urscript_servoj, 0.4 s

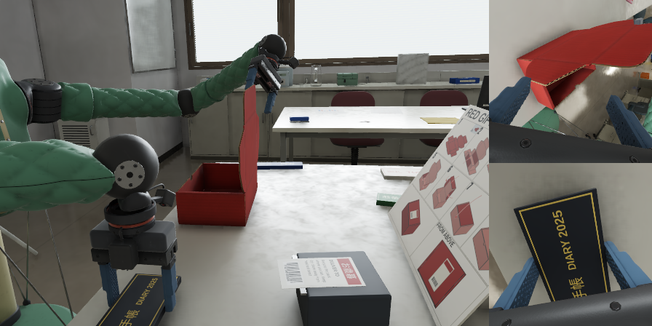R joints 92 47 -94 93 -89 87 -57, 850 -272 793, 0 0 -100, 97 23 0, 79. L joints 74 60 -51 91 122 -87 17, 803 375 1019, 4 -74 -67, -31 -65 70, 95. Torso joints 467. Base. Camera 1190 -665 1142, -37 89 -28, 92 38 -3
servoj([1.6140, 0.8117, -1.6431, 1.6243, -1.5472, 1.5207, -0.9969]) # right
rq_move(72) # right
servoj([1.2968, 1.0517, -0.8913, 1.5883, 2.1329, -1.5180, 0.3052]) # left
rq_move(36) # left
set_torso([0.467])
set_base([0.000, 0.000, 0.0000])

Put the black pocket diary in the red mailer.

servoj([1.6600, 0.7318, -1.6069, 1.7031, -1.5072, 1.5802, -0.8381]) # right
rq_move(102) # right
servoj([1.2956, 1.0513, -0.8914, 1.5878, 2.1319, -1.5181, 0.3045]) # left
set_base([0.000, 0.000, -0.0005])
